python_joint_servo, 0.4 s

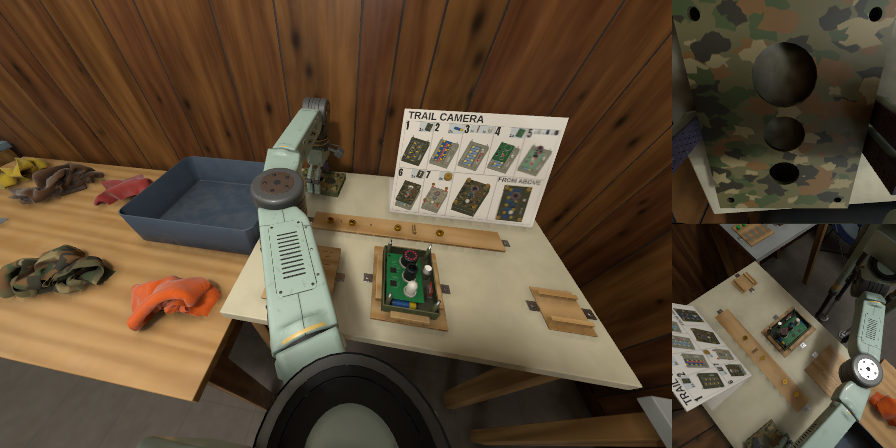R joints -33 96 89 37 87 96 93, 905 170 10, 0 0 -100, -99 13 0, 120. Torso joints 618. Base. Camera 236 12 490, 69 10 -71, 15 -99 0
arm.servo_j([-0.570, 1.683, 1.551, 0.647, 1.520, 1.674, 1.620])
arm.gripper.move(0.120)
torso.move(0.618)
base.move(0.000, 0.000, 0.000)

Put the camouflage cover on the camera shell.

arm.gripper.move(0.105)
